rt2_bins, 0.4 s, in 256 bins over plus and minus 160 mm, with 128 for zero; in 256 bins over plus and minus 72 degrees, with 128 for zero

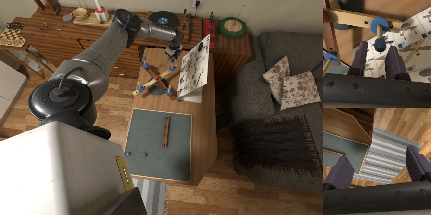R 546 -252 514, 0 0 -100, 0 -100 0, 94. L 517 609 218, 0 0 -100, 97 23 0, 34. Base. Head 66 68. Camera 183 52 907, 16 35 -92, 91 -41 0

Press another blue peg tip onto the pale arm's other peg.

0 128 128 128 128 128 128 0 84 78 141 128 128 127 155 128 128 128 128 128
